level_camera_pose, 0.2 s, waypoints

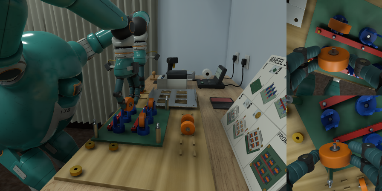R -58 198 589, 1 100 0, 49 -1 87, 40, tips 0 -28 145, 12 29 146, -12 29 146. L -17 185 755, 1 100 0, 10 0 -99, 40, tips 0 28 145, 12 -28 146, -12 -29 147. Base. Camera 1083, -1 29 96, 100 4 0
R485550397501600500549499587040t500500500i500500500m500500500 L496546439501600500510500401040t500500500i500500500m500500500 B500500500

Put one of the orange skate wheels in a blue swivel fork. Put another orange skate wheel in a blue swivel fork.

R477551400500600500527500596025t500516495i500487497m500487497 L486549442500600500484500401024t500485496i500511497m500512497
